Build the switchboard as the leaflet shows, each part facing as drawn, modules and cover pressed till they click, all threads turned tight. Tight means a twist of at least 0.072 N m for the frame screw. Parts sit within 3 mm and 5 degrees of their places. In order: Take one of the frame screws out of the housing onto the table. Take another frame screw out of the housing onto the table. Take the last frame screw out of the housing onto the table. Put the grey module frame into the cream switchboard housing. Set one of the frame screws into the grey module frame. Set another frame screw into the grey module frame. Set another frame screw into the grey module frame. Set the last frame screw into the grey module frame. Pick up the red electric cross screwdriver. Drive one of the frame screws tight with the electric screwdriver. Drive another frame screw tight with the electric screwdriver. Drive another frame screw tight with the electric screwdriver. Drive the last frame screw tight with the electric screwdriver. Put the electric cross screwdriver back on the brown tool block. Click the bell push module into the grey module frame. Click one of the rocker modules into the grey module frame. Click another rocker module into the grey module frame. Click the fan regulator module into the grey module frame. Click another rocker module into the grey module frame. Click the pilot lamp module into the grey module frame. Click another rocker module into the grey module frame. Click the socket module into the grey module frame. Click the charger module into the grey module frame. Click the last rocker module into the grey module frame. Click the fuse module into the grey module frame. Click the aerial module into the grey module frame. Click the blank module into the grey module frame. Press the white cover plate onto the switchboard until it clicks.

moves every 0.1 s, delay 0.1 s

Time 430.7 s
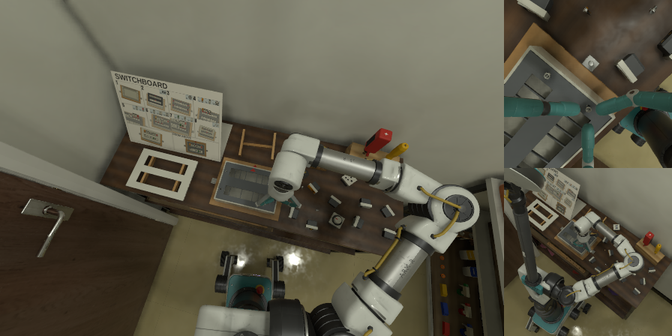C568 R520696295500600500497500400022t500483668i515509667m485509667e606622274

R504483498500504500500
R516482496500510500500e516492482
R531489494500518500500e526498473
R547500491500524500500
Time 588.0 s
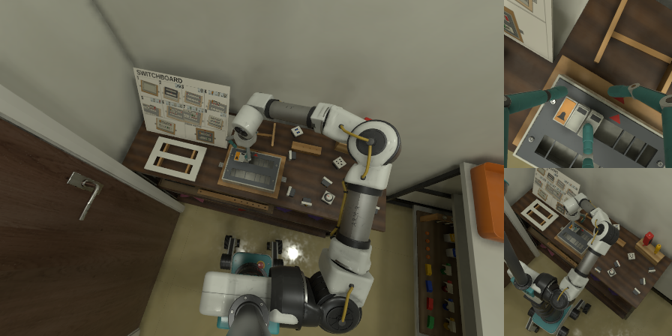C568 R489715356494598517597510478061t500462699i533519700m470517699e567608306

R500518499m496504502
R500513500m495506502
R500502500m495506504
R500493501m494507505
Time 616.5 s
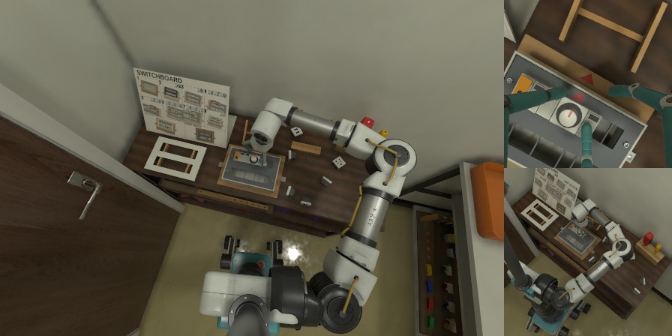C568 R505718353495599516597508477060t500462699i533519700m470515696e590632307

R500490500m494507505
R500482500m493508504
R499479499
R498483498m501500499
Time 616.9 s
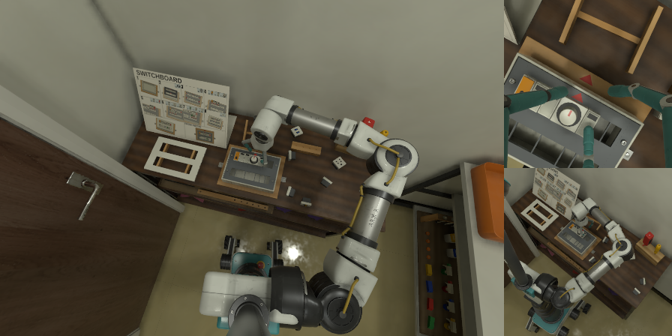C568 R506714352496599517597508477066t500462699i533519700m464522701e590631306

R498491498m503497498
hold
Rm501498499
hold
R499498499t500502500i498499500m502499500
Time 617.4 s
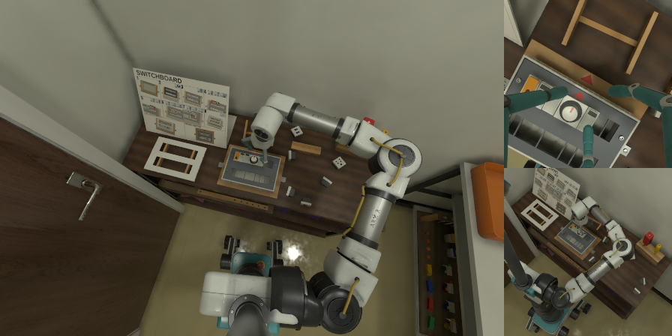C568 R505711352495598517597509477064t500462699i533519700m467519699e590629305

R503493498500504501500t500503499i495497499m504497499
R510486496499509501500t500512498i484491497m515491497
R525486492497521503500t500502500i497498500m503498500
R540491488495534505500t500497501i504503501m496502501e533497479
R557499484493544506500e545500470
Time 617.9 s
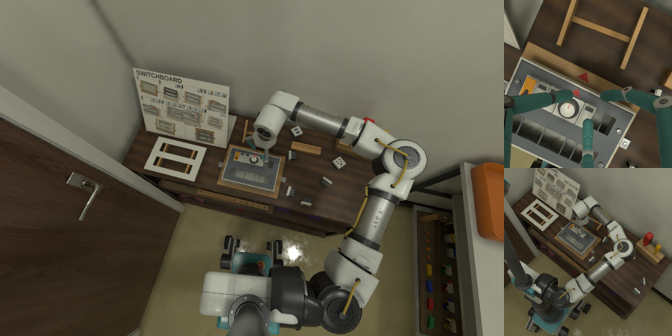C568 R509708351495599516594510468042t500471698i522513698m477513698e593628303

R568505480492549506500
R575508478492551505500
R577511477492551504500i501500500
R577512477492550503500
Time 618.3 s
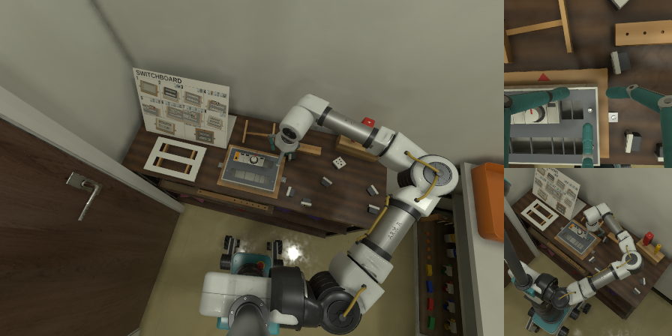C568 R530708345495599511563511423058t500465699i530518699m469517699e609628291

R577513477493549502500e545513449
R576514477493550502500
R576516477493551501500
R573518478492553500500
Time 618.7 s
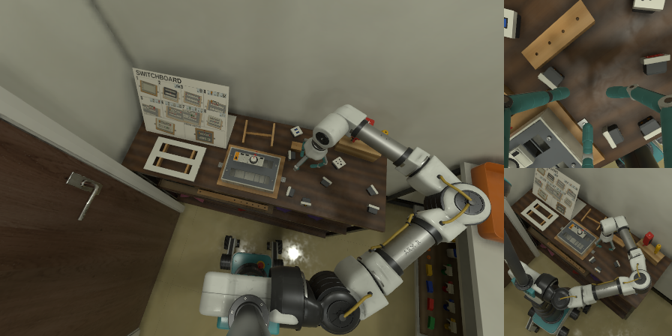C568 R556713338496600505509505401058t500465699i531517699m469517699e625633275

R569520480492553499500
R555521483493545499500e516512469
R538520488495534498500
R520514493497520498500
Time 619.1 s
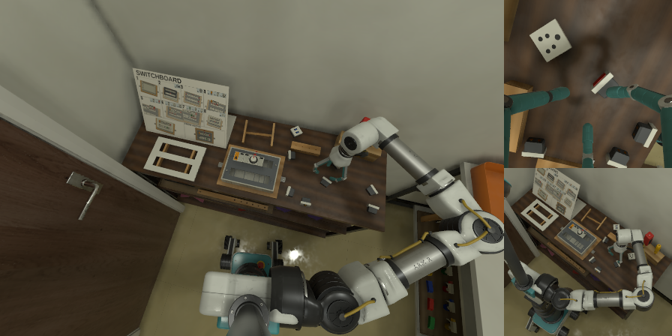C568 R580720331496600498451497413058t500465699i531517699m469517699e634639260

hold
hold
R499499500500501500500
hold
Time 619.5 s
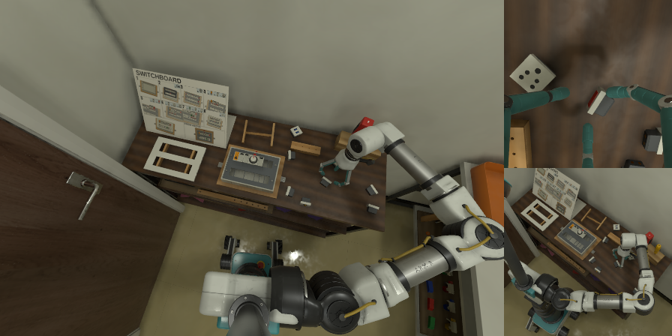C568 R585724329497600496436495423058t500465699i531517699m469517699e635640258

hold
R499506499
R499514499i499500500m501500500
R499520499
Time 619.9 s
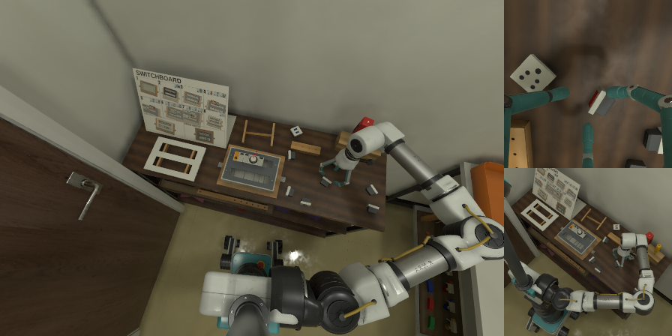C568 R585725330497600496436495423058t500465699i531517699m469517699e635640258

R499521500
R499516500
R499511499
hold
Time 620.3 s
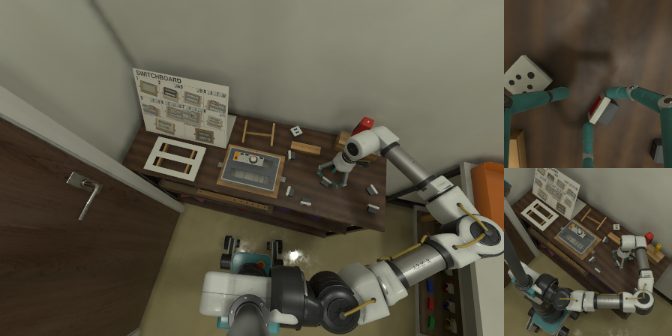C568 R585732330497600496436495423057t500465699i530518699m470517699e635642259

hold
hold
Rt500502500i498499500m502499500
Rt500504500i496497500m504498500
Rt500504500
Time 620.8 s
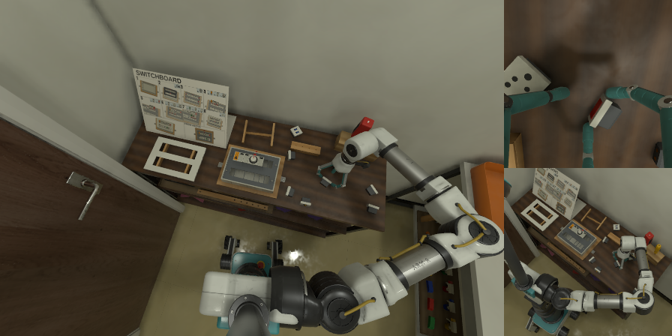C568 R585733330497600496436495423056t500465699i529517699m471517699e635643259

Rt500504500i496498500m504498500
Rt500504500i500501500m499500500
Rt500503499i494497499m505497499
Rt500508498i487493497m513493497
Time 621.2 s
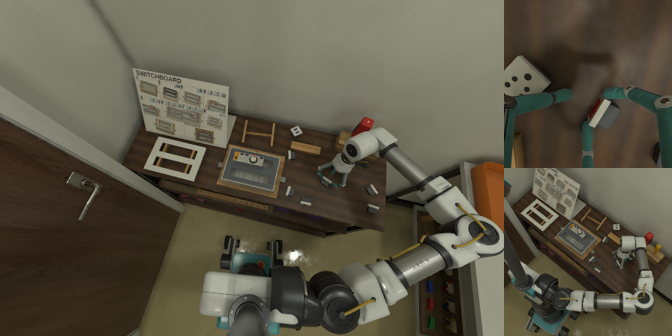C568 R585733330497600496436495423049t500471699i527515700m472515699e635643259

Rt500513496i479489494m521489494
Rt500512497i479490494m521490494
Rt500505498i480493494m519493494
Rt500489504i498506501m503505501
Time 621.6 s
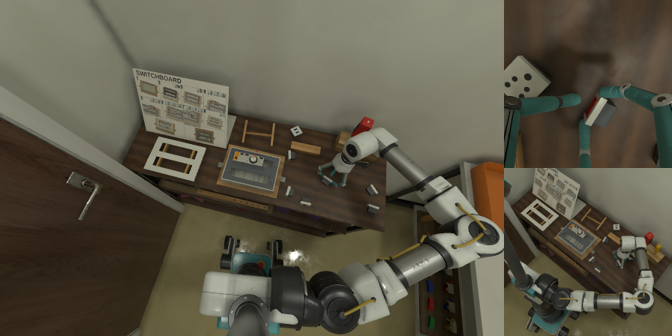C568 R585733330497600496436495423035t500484695i526508699m474508698e635643259

Rm503507501
Ri497508501m503507502
Ri495505500m505505501
Rm506503500
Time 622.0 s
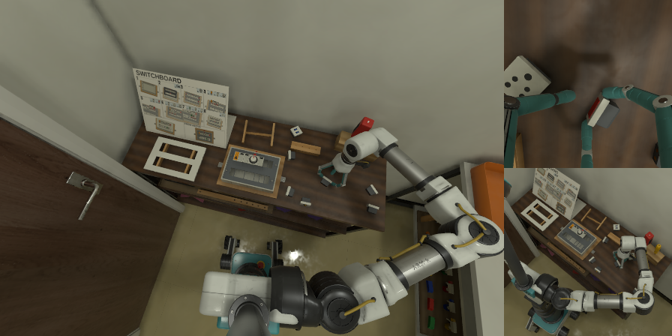C568 R585733330497600496436495423046t500473699i527514700m473514700e635643259

Ri494501499m507501499
Ri494499499
Ri493498498m508499498
Ri492497498m508498498
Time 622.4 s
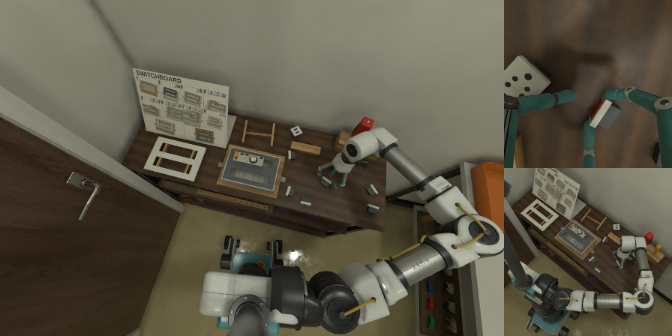C568 R585733330497600496436495423048t500473699i527517700m473517701e635643259

R498494499500499500500m509497498
R498485499i491497498
R494473500503491505500i490497498m509497498
R488462501506479513500i490496498m510497498
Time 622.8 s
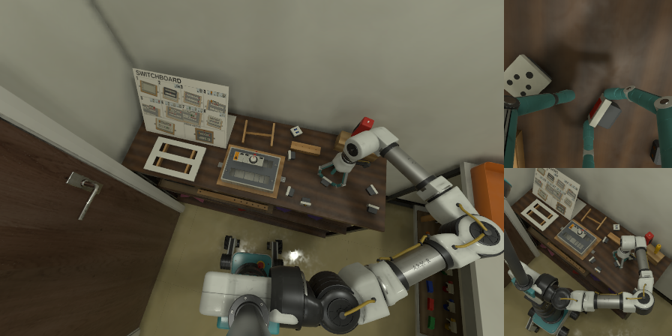C568 R585731330496600496437495423047t500473699i527516700m474516700e635643259

R476456502511466521500i489496498m511497497
R461456505517456527500m511497497
R447460508523452529500i488497498m511496497e507508480
R437467510528451528500m512497498
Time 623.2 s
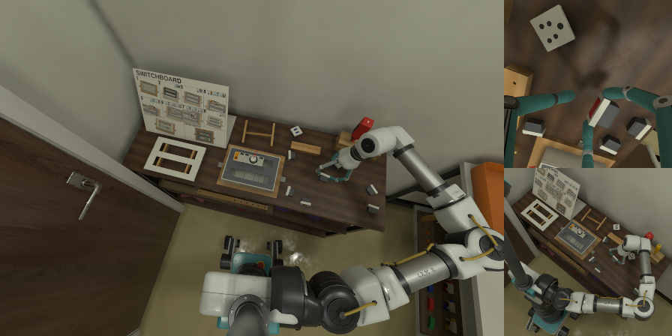C568 R577719331477597502466494406045t500473699i527514700m474515700e638644252

R431474511533454527500i487498498
R428482511537456526500i487498497
R427489512541460525500i486498497m513498497
R428494512544463524500m514498497
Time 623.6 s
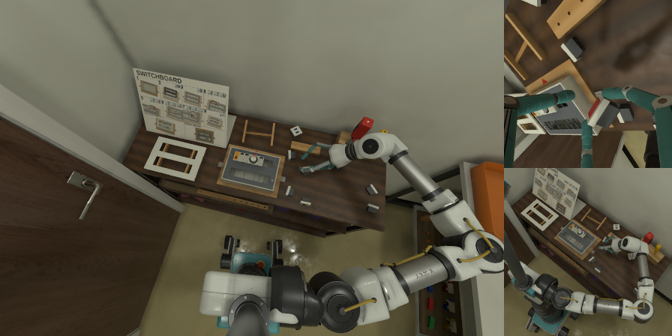C568 R549708336440579512523532408045t500473699i526513700m474514700e638648250

R433500511547467523500i486498497
R442506509548472521500i485498497m515498497
R451511507547477519500
R463515505543483517500i484498496m516498496e495545499
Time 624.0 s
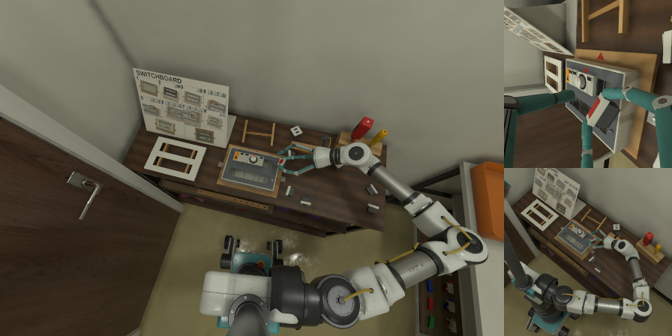C568 R526706340416551519537579451045t500473699i526514700m474514700e637658253

R474519504538488515500
R485515502526493510500i483498496
R493509500515497505500m517498496
R497501499
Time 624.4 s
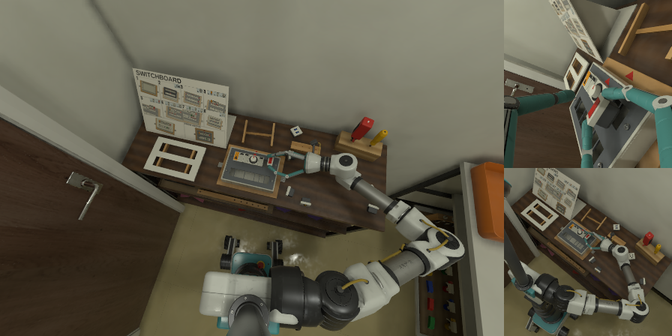C568 R517710342407529522528596490045t500473699i526514700m474514700e635672253

Ri482498496m518498496
hold
Rm519498496
R499501499i481498495
R499504500
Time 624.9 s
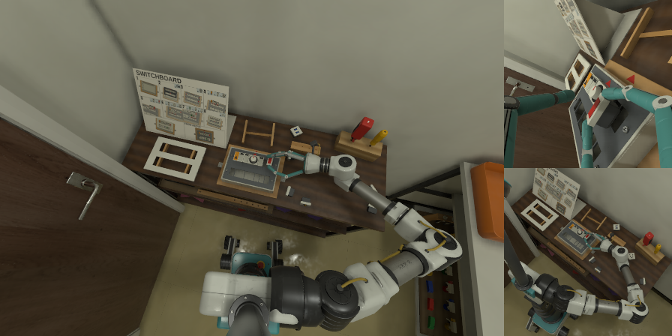C568 R517710342407528523527596494045t500473699i526514700m474514700e635673252

R499507500i480498495m520497495
R499508500499499500500
R500508499i480498495m521497495
R500507499i479498495
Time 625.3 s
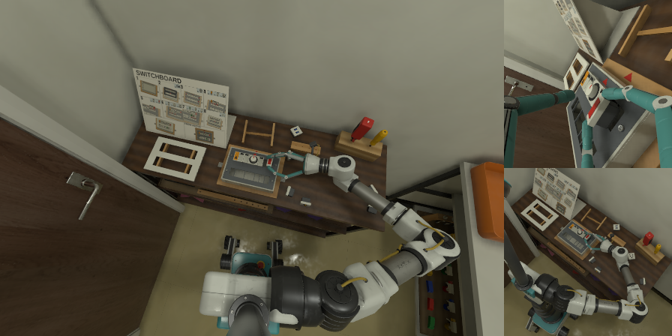C568 R517713342406528522527596493045t500473699i526514700m474514700e635675253

R501506499500500500500m522497495
R501504499
R501503499i478498494m523497494
R501502499500500498500
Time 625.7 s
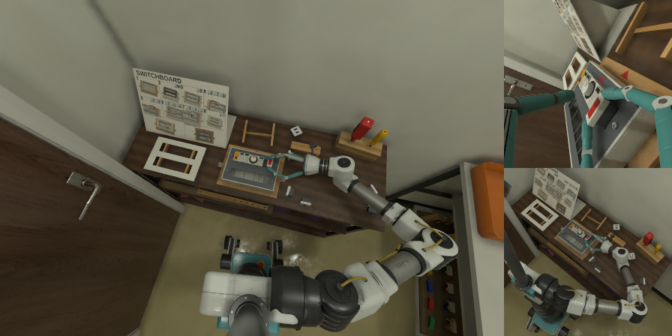C568 R518715342406528522527596493044t500473699i526514700m474513700e635676253

R499501499499500494500
R496499499497500486500i477499494m524498494
R494498500495500481500
R494499500495500479500m525499494
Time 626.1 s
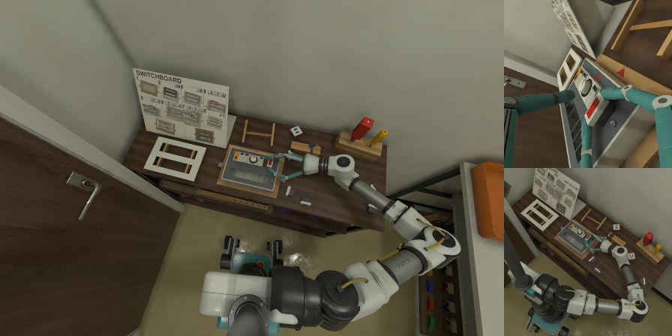C568 R518715342409536521535593491044t500473699i526512699m474513700e635673254

R495501500495500482500i476500495
R497504500497500488500i476501495
R498505500t500494500i481505496m521503495
Rt500489500i486509497m516507496
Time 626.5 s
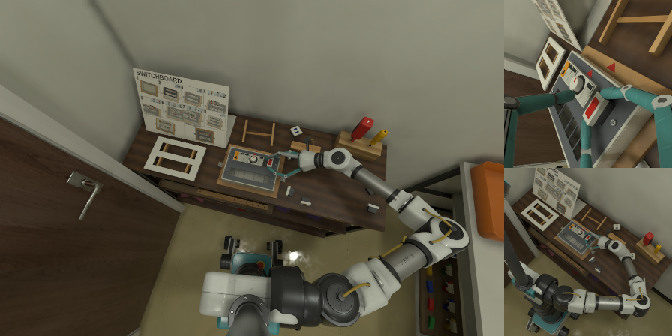C568 R517716342417553520551585487043t500473699i525511699m474511699e634664260

Ri487511497m514510496
Ri488510497m512510497
Ri489508497m511509497
Ri491507498m510508498
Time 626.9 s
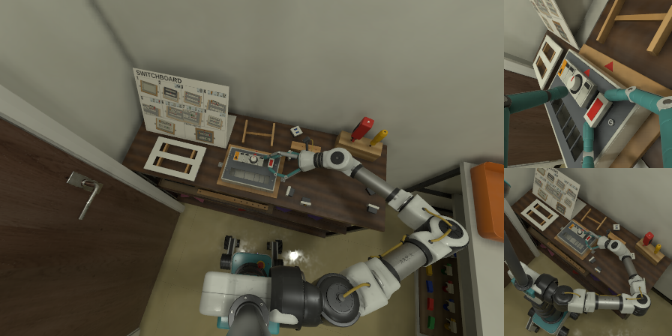C568 R517717342418554519552584487054t500462699i526517698m474516698e634664261

Ri492506498m509507499
Ri493505499m508507500
Ri494504499m506506500
Ri495504500m505505500
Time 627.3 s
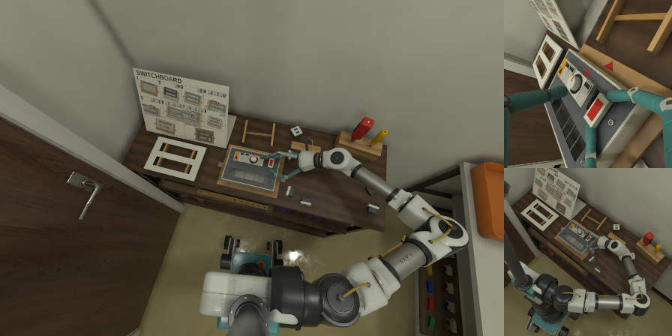C568 R517717342418554519552584487058t500462699i527521698m474521698e634664261

R499500499i496503500m504503500
R499499499i497503500m503503500
Ri499503501m502503501
Ri500502501m501502501
Ri501502501m500502501
Ri501501501m499501500
Ri502501501m498501500
Ri503501501m497501500
R498498499i504501500m497500500
R498490499500500499500i504501500m496500500e501492500
R497481499498500496500i504501500m496500500e500486504
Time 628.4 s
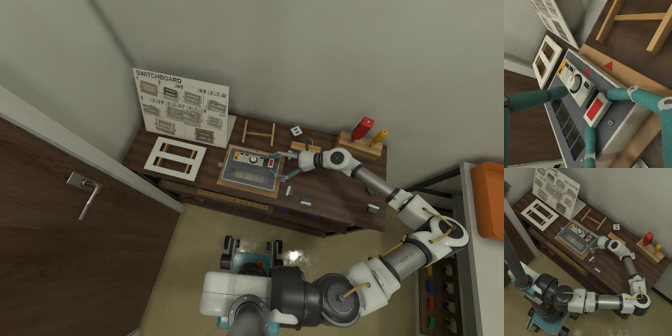C568 R517717342418554519552584487060t500462699i529520700m471520699e634664261

R492476496494498485500i502499500m498499500e493474521
R487478493489497473500e481467542
R482482492484496461500i500499500m500499500e463453565
R479488491481496452500i500499500e440439583
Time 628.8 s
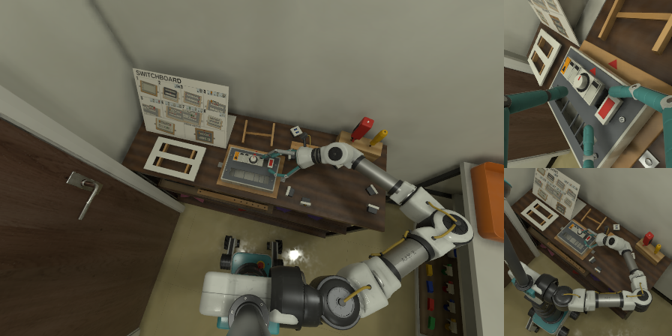C568 R515712340425565514563576484064t500462699i533520700m467520699e631656267

R479493491480496449500e424444587
R482502492482497453500e419458577
R487509494487498464500
R492514496492499479500
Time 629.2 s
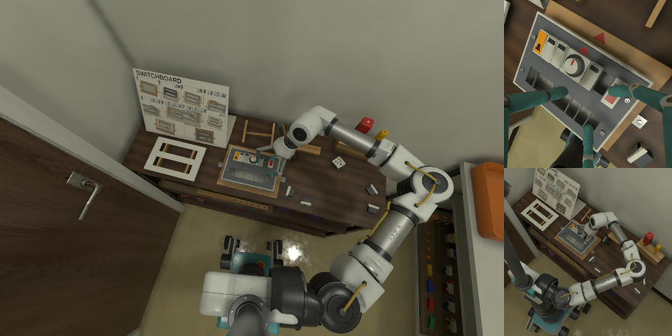C568 R512712336469595494593528476064t500462699i533519700m467519699e610639294

R497516497
R500517498
R501517498
R500516497i504504503
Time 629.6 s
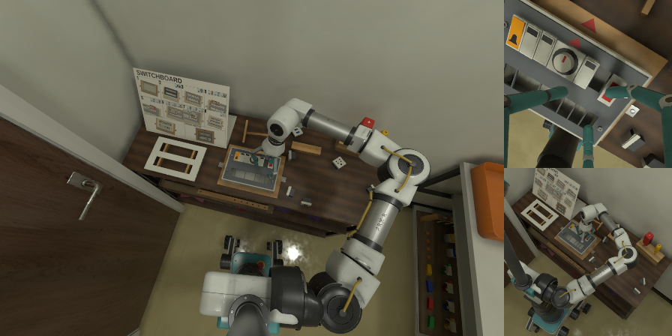C568 R513716335487598488596509475060t500462699i529515697m467519699e600637302

R498511497i507506504
R498499497i506507504
R498490497i508508505
R499481497i508508504
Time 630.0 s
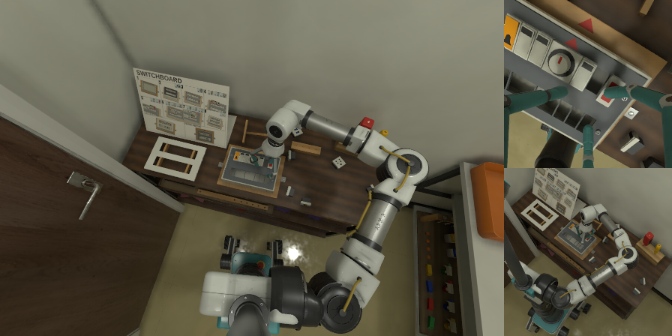C568 R513717336488599489597509475060t500462699i530515697m467519699e599637302

R499477498i507508503
R498482498i499500499
Ri496497498
R499497499i496496498
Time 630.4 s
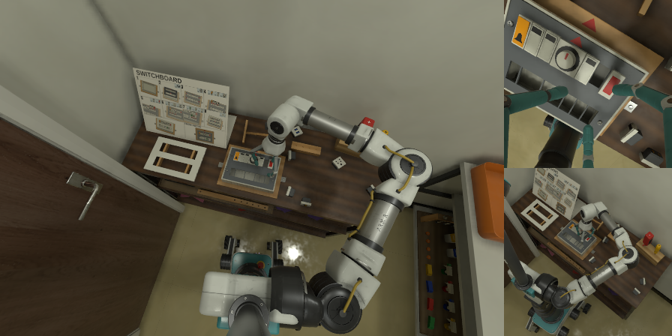C568 R512712334488598487597509476068t500462699i537523702m467519699e599635301

hold
hold
R501492500500506498500
R503486502499514496500
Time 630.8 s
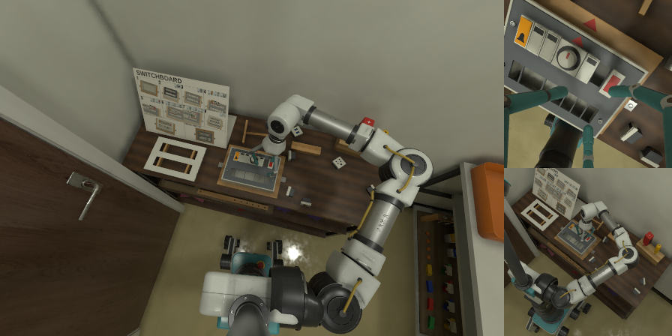C568 R512711334487598487596509475064t500462699i533519699m467519699e599635301

R508485506498531491500e496481498
R512491510498547487500
R517498513498558485500
R520502515500563484500
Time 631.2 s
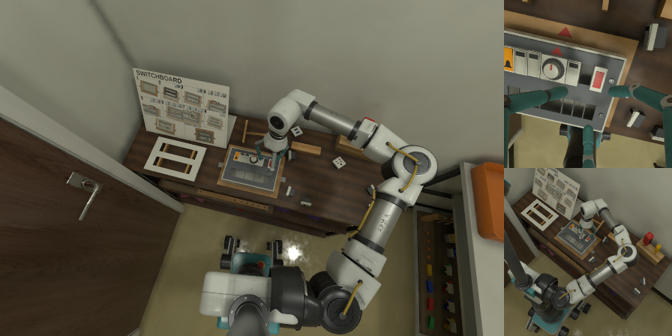C568 R516707337493599489581499441064t500462699i533519699m467519699e598629301

R522506516501564485500
R523507518503564485500e492485500
R524509518505564485500
R524509518507564485500
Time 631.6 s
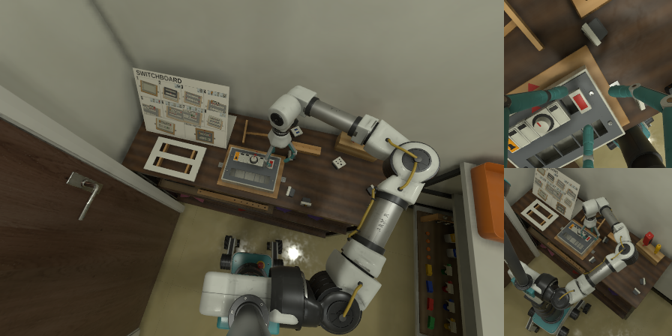C568 R524709343503600491518491402064t500462699i533519699m467519699e596624300

R525511517509564486500
R524511517510563486500
R524513517512563487500e489492503
R523513517514563487500e488492504
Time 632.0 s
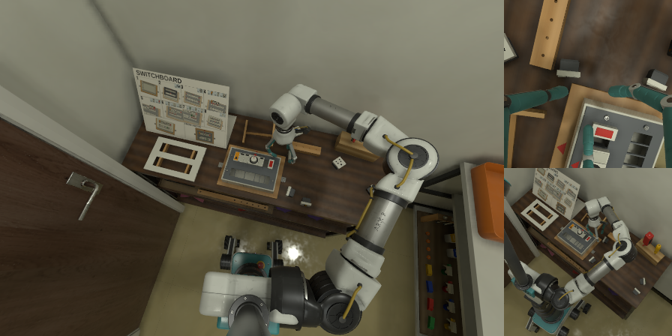C568 R533713349513599494454501411064t500462699i533519699m467519699e593620301

R521514516516563488500e485493505
R519516513517561489500
R516518511516552491500
R511518507513540493500e495513508
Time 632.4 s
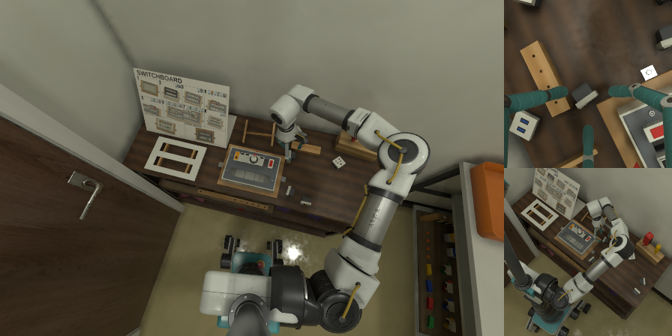C568 R542719356525597497406524475064t500462699i533519699m467519699e588618303

R506513503508524495500e500516506
R503507501
R500500501502504499500
hold
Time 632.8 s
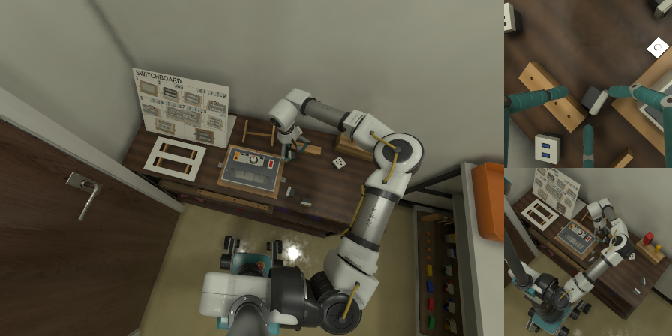C568 R545723357530595498405530504064t500462699i533519699m467519699e587621303

hold
hold
R500507498
R501514498499500500500t500503500i498498500m502499500
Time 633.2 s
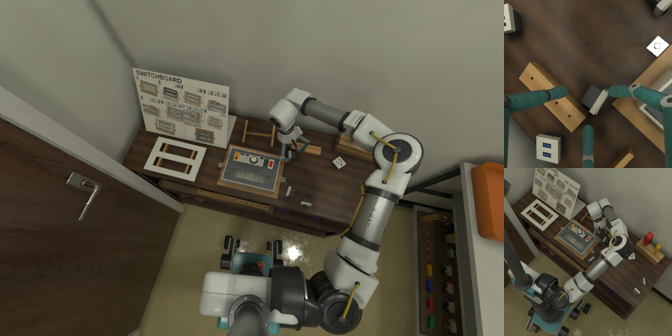C568 R545723357530595499405530505064t500462699i533519699m467519699e587621304

R502521498499501500500i496498500m503498500
R501521499t500508498i489494498m510494498
R501516498t500502500i498499500m502499500
R500511498t500499501i502501501m498501501
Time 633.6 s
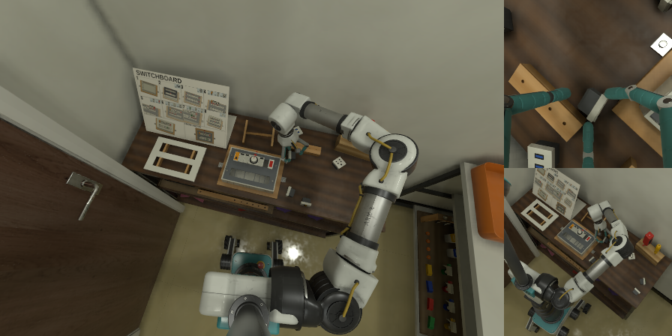C568 R546730357530596498405530506050t500468698i527515698m473515698e587624305

Ri504503501
Ri502501500
hold
Rt500504500i497498500m503498500
Rt500506500i496498500m505497500
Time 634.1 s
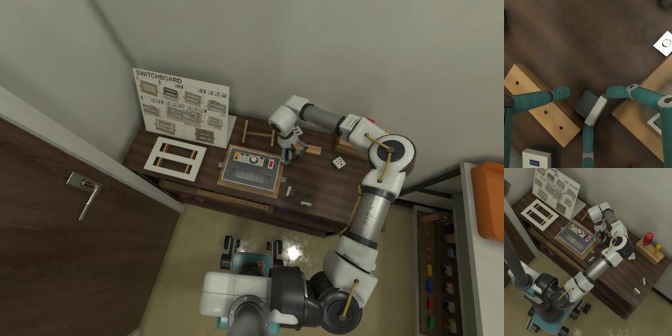C568 R546732357530595498405530506057t500465700i531518699m470518700e587626306

Rt500506500i496498500
Ri496498500m504498500
Rt500503499i496498499m505498499
Rt500507498i489494497m511494497
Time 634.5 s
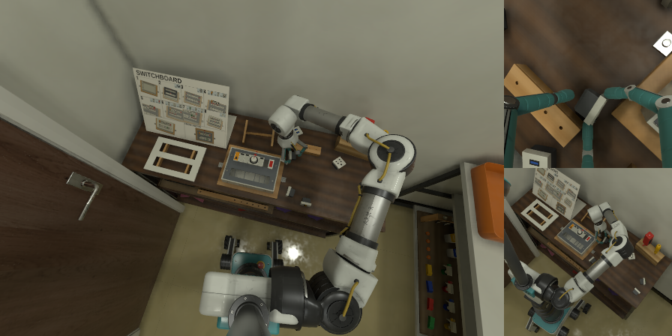C568 R546732356530596498405530506048t500472700i528516700m473515700e587626306

Rt500513496i482490495m518490494
Ri481491495m519491494
Rt500493502i496502501m502503501
Rt500487504i496505501m503505501
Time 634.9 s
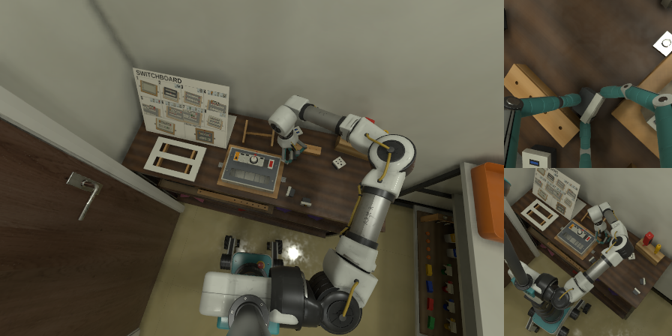C568 R546732356530596498405530506035t500484696i527510699m474509699e587626306

Rt500486504i495505501m503506501
Rt500497501m505503500
Rt500502499i494501499
Rt500503499i493500499m506500499
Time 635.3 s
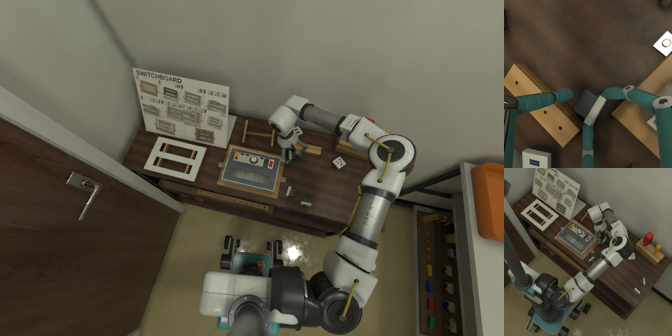C568 R546732357530596498405530506049t500469701i527516701m473516700e587626306

Ri492499498m507499498
R499494499500499500500i492498498m508498498
R499485498500497501500
R501477496499485503500i491498498m509497498
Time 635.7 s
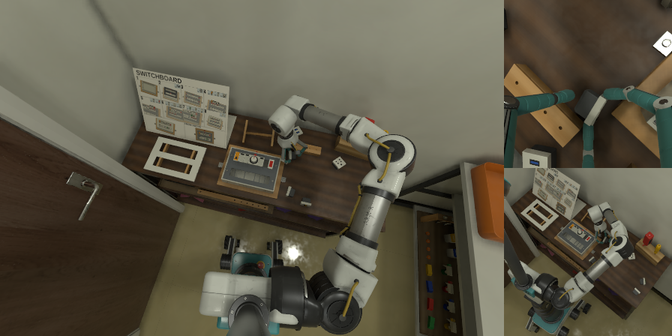C568 R546732356530596498405530506047t500472700i526516700m473516700e587626306

R503474491498468505500i491498498m510497498
R506478486498453506500i491497498
R508484483498444506500i490497498m511497498e544495470
R509490481499440505500m511497498e545499467
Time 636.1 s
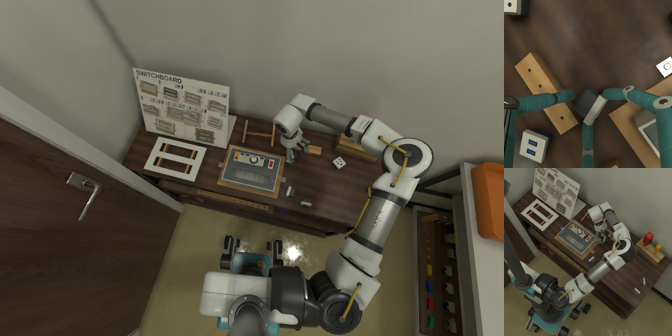C568 R547725355525597504406525477046t500472700i526515700m473515700e595622300

R509495481501439503500i489497497m512497497e544504466
R508501481503439500500e541508467
R507507482505439498500i488497497m513497497e539512467
R506513485506446497500i487498497e532514472
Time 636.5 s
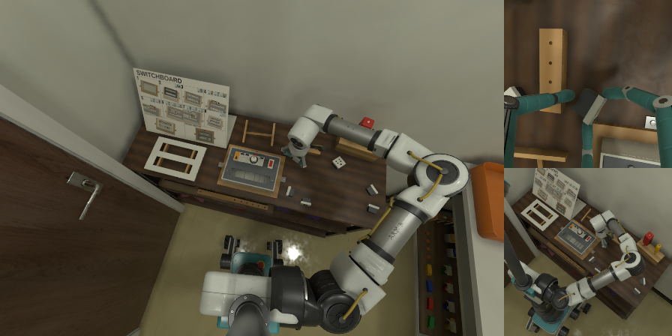C568 R549723350512598518443522421045t500472700i526514700m474514700e609622290

R504519489505459497500m513497497
R502521493504475498500i486498497m514497497
R500518497
R499512499i485498497m515497497
